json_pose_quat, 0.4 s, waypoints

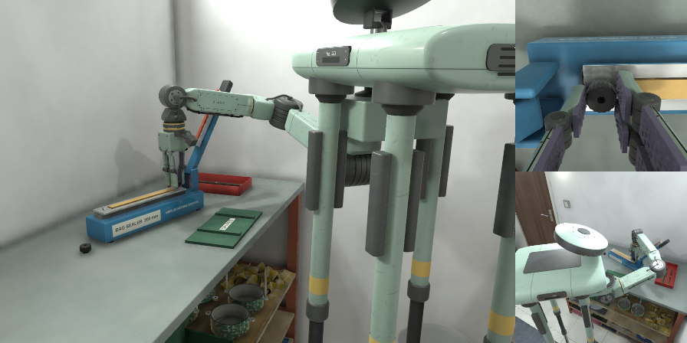R 556 399 104, 0 0 -100, -56 83 0, 25. Base. Camera -693 552 436, 92 -30 -24, -31 -95 1
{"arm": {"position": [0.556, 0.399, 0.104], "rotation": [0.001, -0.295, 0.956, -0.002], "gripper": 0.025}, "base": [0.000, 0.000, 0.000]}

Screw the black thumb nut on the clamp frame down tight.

{"arm": {"rotation": [0.000, 0.163, 0.987, -0.002], "gripper": 0.017}}
